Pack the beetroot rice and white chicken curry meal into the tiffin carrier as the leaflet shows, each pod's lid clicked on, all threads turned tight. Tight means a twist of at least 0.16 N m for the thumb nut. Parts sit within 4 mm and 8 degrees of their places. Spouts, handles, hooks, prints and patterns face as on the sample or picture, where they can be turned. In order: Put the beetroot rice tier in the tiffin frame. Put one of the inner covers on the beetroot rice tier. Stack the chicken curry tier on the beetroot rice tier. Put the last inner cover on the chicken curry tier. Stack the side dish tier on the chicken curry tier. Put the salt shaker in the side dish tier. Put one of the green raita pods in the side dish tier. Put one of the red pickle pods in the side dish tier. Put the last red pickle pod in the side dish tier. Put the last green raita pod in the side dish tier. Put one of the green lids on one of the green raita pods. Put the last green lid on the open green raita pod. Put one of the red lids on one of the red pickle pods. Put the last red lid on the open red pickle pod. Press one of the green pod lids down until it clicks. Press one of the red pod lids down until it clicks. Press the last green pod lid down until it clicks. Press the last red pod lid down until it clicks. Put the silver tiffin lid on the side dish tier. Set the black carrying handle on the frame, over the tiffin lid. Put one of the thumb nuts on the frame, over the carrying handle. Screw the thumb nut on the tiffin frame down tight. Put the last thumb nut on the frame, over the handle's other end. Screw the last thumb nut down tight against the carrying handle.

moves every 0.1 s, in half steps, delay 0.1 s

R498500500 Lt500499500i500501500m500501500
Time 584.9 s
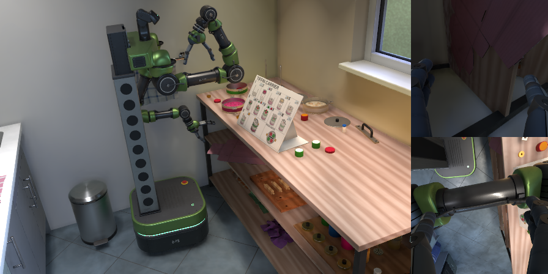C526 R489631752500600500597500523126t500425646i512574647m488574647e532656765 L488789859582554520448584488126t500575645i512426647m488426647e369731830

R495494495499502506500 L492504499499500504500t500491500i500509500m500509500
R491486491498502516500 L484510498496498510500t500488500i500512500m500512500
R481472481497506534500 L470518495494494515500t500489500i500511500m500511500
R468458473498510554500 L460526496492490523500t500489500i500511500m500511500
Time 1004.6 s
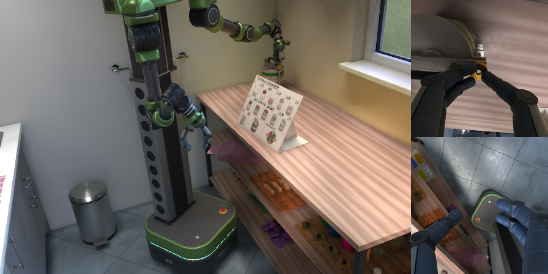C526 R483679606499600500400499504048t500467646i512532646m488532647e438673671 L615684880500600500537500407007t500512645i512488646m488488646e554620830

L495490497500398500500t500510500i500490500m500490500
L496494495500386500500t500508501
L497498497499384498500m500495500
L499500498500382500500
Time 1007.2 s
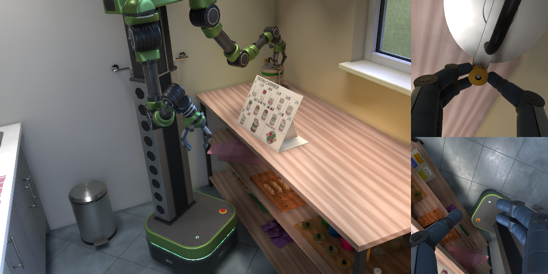C526 R483679606499600500400499503048t500467646i512532646m488532647e438673671 L616688881500600500582500557019t500518645i512482646m488483646e543650809

Lt500486495
Lt500484494i500512496m500511496
Lt500483493i500513495
Lt500481492i500514495m500513495
L496498498500504500500t500480491i500515494m500514494
L496496498500526500500m500514495
L496496498499556498500
L496496498499578498500
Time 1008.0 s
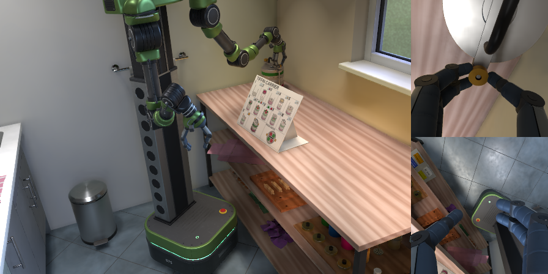C526 R483679606499600500400499503048t500467646i512532646m488532647e438673671 L616688881500600500584500554018t500518645i512482646m488484646e543650810

L496496498499586498500
L496496498500588500500
L496496501502590499500
L496496501500590497500i500517494m500510496
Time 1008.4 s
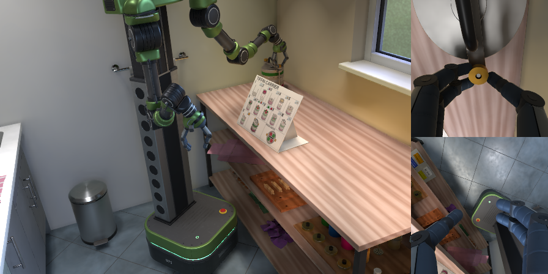C526 R483679606499600500400499504048t500467646i512532646m488532647e438673671 L616688880499600500600501508017t500518644i512481646m488486645e543647814

L495496504500586497500
L497496505499562498500t500482493i500520493m500506497
hold
Li500522492m500503499
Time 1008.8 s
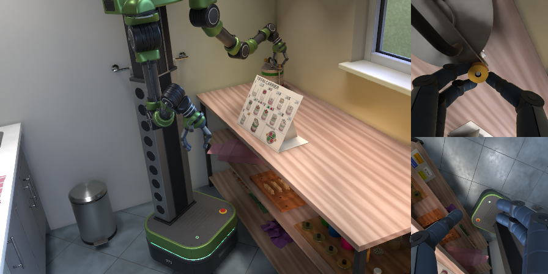C526 R483679606499600500400499504048t500467646i512532646m488532647e438673671 L615688879499600500591501460014t500516644i512479646m488491644e545641820

hold
L498494507502502499500
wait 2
Lt500486495i500518494m500501499
L498496507t500495498i500507498
Lt500501500i500499500m500499500
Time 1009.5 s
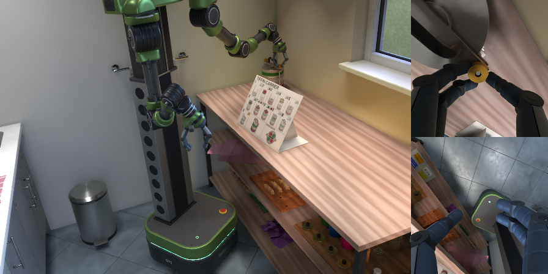C526 R483679606499600500400499503048t500467646i512532646m488532647e438673671 L615688879500600500590500456015t500517644i512479646m488491644e546640821

L498494507t500502500i500498500m500498500
L498486507t500502500i500497500m500496500
L498474507
L498454507i500499500
L497440503t500499499i500502500
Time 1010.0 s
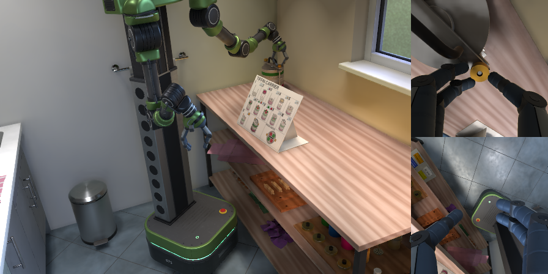C526 R483679606499600500400499503048t500467646i512532646m488532647e438673671 L615686880500600500589500455022t500521645i512476647m488487645e546640821

L489430491m500496501
L479426478t500501501m500493502
L459428458t500502501m500492502
L439434441t500503501
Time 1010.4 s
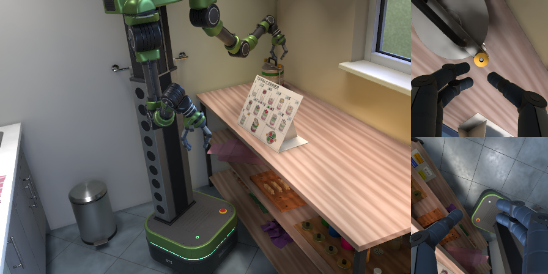C526 R483679606499600500400499503048t500467646i512532646m488532647e438673671 L613674878500600500589500455023t500521644i512478647m488483645e546640821

L424448426
L420464421
L432482432m500499500
L449496449
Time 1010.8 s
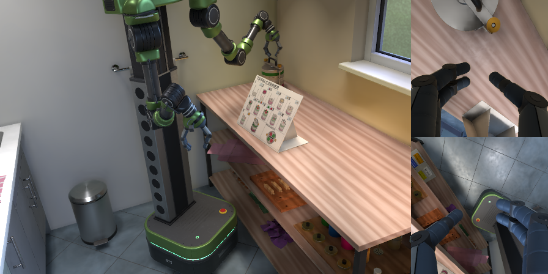C526 R483679606499600500400499503048t500467646i512532646m488532647e438673671 L601665866501600501589500455027t500523645i512478646m488479646e539649814

L471502472
L485502489
hold
hold
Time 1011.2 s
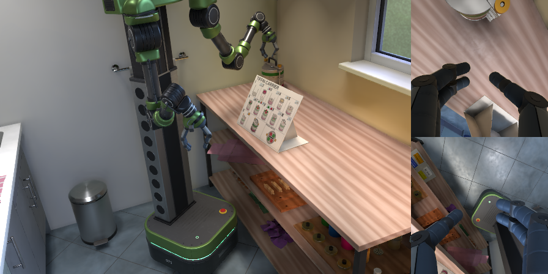C526 R483679606499600500400499503048t500467646i512532646m488532647e438673671 L596666861500600500589500455027t500523645i512478646m488479646e535654810

hold
E502500
E515500
E540500
E573500
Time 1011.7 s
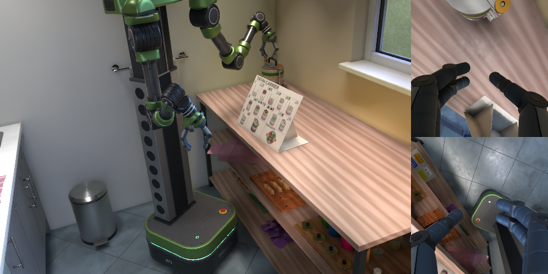C526 R483679606499600500400499503048t500467646i512532646m488532647e438673671 L596666861500600500589500455027t500523645i512478646m488479646e535654810

E604500
E630500
E646500
E652500
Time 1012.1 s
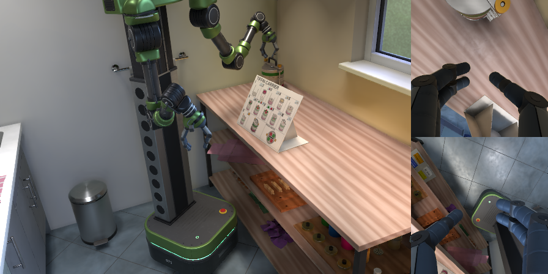C526 R483679606499600500400499503048t500467646i512532646m488532647e438673671 L596666861500600500589500455027t500523645i512478646m488479646e535654810

E647500
E631500
E605500
E572500
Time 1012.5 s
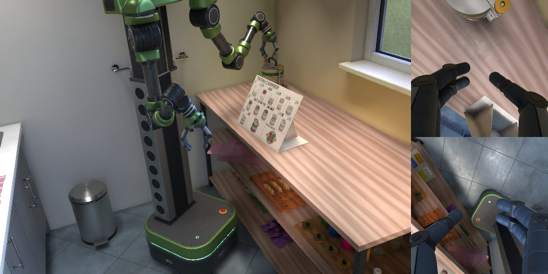C526 R483679606499600500400499503048t500467646i512532646m488532647e438673671 L596666861500600500589500455027t500523645i512478647m488479646e535654810

hold
hold
hold
hold
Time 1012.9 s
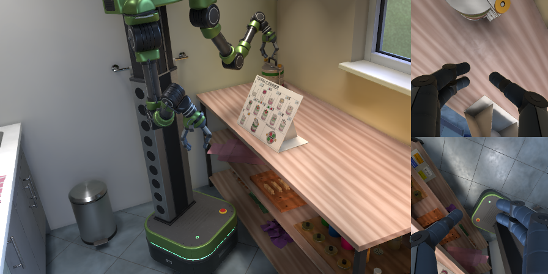C526 R483679606499600500400499503048t500467646i512532646m488532647e438673671 L596666861500600500589500455027t500523645i512478647m488479646e535654810

hold
hold
hold
hold
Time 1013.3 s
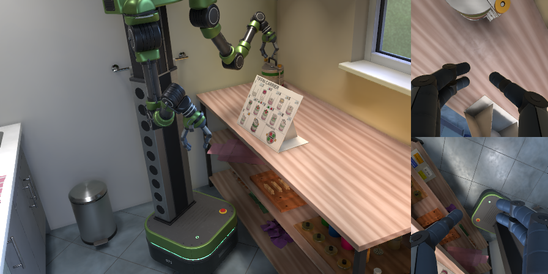C526 R483679606499600500400499503048t500467646i512532646m488532647e438673671 L596666861500600500589500455027t500523645i512478647m488479646e535654810

hold
hold
hold
hold
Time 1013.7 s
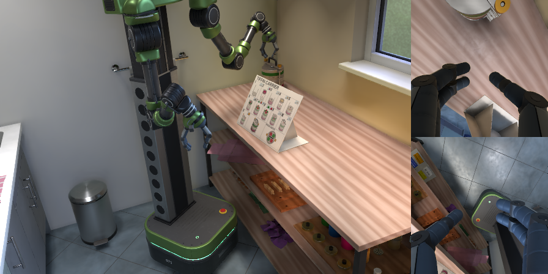C526 R483679606499600500400499503048t500467646i512532646m488532647e438673671 L596666861500600500589500455027t500523645i512478647m488479646e535654810

done
